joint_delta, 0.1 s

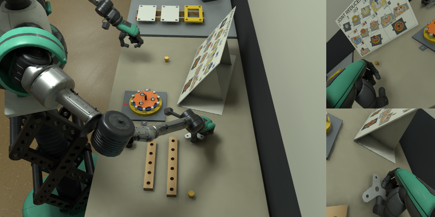R joints 62 53 -90 78 93 -29 -24, 530 -253 0, -1 -1 -100, 76 65 -1, 10, tips 17 29 106, 18 64 107, 6 44 71, -10 40 63, -21 39 57. L joints 86 83 -114 126 43 -37 45, 396 258 99, 1 0 -100, -94 34 -1, 11, tips 17 -28 106, 17 -66 108, 6 -44 74, -10 -40 66, -21 -39 59. Torso joints 363. Base. Camera 141 -1041 1051, 21 67 -72, 95 -30 0

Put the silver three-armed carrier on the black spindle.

R526508475526496499518490t502515494i503485493m500500498r500500497l501500498 L500501500500501500499500t501500500i500500500m500500499r500500500l500500500 B500500500
